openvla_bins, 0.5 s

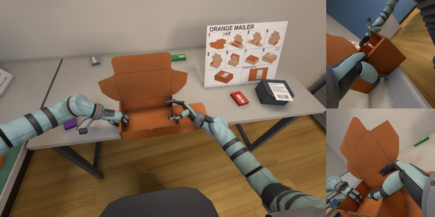R 26 8 625, -99 13 -8, -15 -84 52, 59, tips 13 4 105, 18 75 106, 4 76 105. L -177 75 654, 19 56 81, -96 26 4, 8, tips 12 -29 104, 18 -50 105, 4 -49 106. Base. Head -8 49. Camera 587, 1 -60 -80

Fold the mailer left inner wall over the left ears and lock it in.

129 128 127 129 128 128 189 128 128 128 128 128 128 127 128 129 129 127 126 128 128 128 13 128 128 128 128 128 128 128 128 128 128 128 128 128 128
